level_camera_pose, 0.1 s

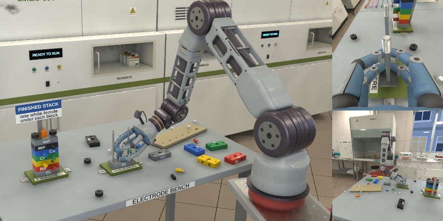R -136 640 1421, -73 48 -48, -55 0 83, 0, tips 18 -6 146, 18 7 146, -18 12 147, -18 -12 147. Base. Camera 699, 1 32 95, 100 -3 0
R466660605427548452445500583000t500500500i500500500m500500500r500500500 B500500500

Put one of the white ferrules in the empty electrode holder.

Ri500499499m500496498r500504498
